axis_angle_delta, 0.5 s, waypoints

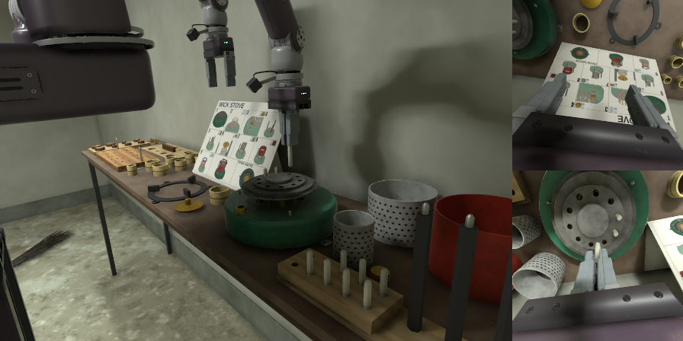R 477 -65 200, -1 -1 -100, 0 100 -1, 9. L 487 241 337, 0 -1 -100, 0 100 -1, 94. Base. Camera -36 -625 352, 57 77 -28, 80 -60 -6

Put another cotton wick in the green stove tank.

right position: 0.8 1.3 0.2; rotation: 0.89 -0.45 -0.04 0.5; gripper: 0.0
left position: -0.1 0.0 0.0
base: 0.0 0.0 0.0
